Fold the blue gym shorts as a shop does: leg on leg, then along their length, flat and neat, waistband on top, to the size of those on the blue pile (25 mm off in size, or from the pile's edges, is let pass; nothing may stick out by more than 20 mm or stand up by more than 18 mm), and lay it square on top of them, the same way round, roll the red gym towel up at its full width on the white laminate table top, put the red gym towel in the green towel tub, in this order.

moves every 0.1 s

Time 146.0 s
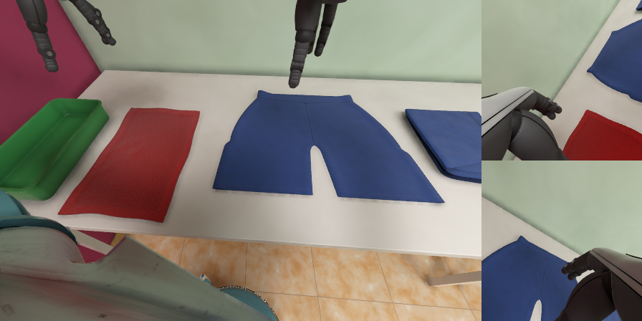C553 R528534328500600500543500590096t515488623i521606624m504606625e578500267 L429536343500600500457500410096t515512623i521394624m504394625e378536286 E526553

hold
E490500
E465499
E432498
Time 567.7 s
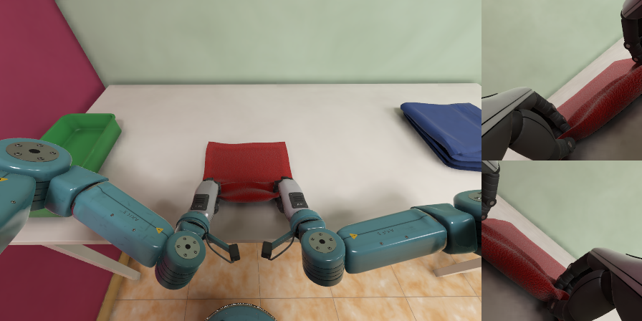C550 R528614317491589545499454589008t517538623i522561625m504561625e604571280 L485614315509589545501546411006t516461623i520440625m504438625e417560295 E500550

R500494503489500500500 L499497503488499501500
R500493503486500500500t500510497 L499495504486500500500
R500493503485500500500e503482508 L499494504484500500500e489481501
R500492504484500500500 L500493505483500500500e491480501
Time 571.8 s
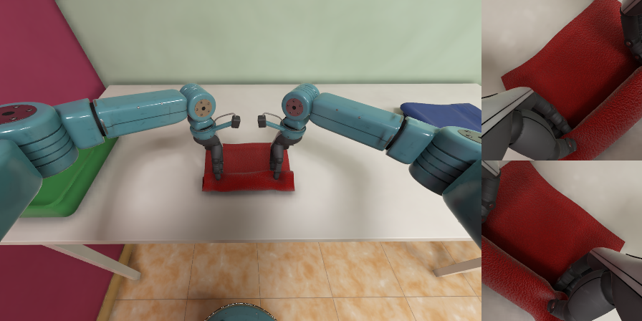C550 R528612334492576435499565576006t516537623i521559624m504558624e587555298 L485612333509576436501435424004t516462624i521444624m504443625e424546301 E500550

R500499503504500500500 L499500504505500500500
R500499504506500500500t500508498i500495499m500499500e506495500 L500500504507500500500t500491497i500505499m500501499
R500499504509500500500t499500500i500499500m500502500 L500500503509500500500t499500499i500498500m500497500
R500499503511500500500t499494501i500503501m500504501 L500499503511500500500t499506501i500494501m500495501
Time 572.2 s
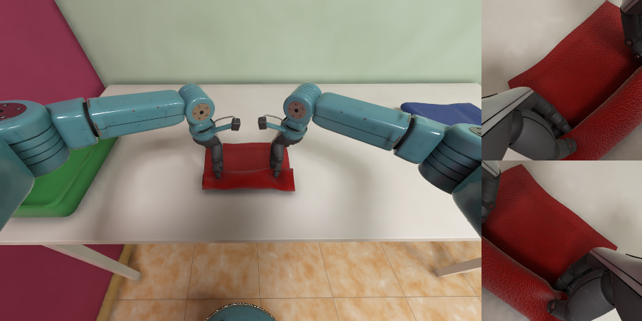C550 R528612335492582444499556583009t516536624i521560625m504560625e589553297 L485612335509583444501444417008t516464624i521442625m504440625e421545300 E500550

R500499503511500500500t499494501 L500498504511500500500t499507501i500494501e491493498
R500499503511500500500t499494500i500503500m500503500 L500499504511500500500t499506501i501495501e492493498
R500499504511500500500t499496500 L500499504511500500500t499505500m500499500
R500499504510500500500m500501500 L500499503510500500500i500499500
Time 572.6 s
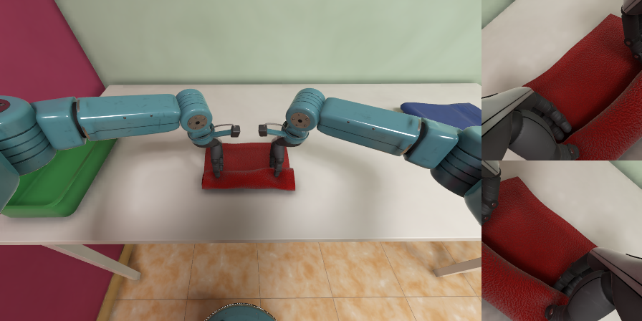C550 R528612338492590458499542591019t515529624i521563625m504564625e593553295 L485612337509591459501458409020t515472625i521436626m504437626e418543299 E500550

R500499504509500500500t500499500i500502500m500501500 L500499504509500500500t500502500i500499500m500498500
R500499503508500500500i500501500 L500500504508500500500
R500499503508500500500t500499500i500502500m500502500 L500500504508500500500t500502500i500498500m500498500
R500500504508500500500 L500499503508500500500
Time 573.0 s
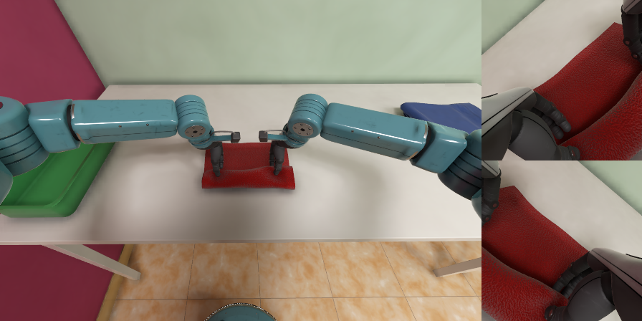C550 R528611339492595470499530595022t515528624i521565625m504565625e596553294 L485612339509595470501470405024t515474625i521435626m504435626e416543299 E500550

R500500503508500500500t500498500i500502500m500502500 L500499503508500500500t500501499i500498500m500498500
R500499502508500500500 L500499502508500500500
R500498501508500500500 L500499501508500500500
R500496500508500500500 L500497499508500500500
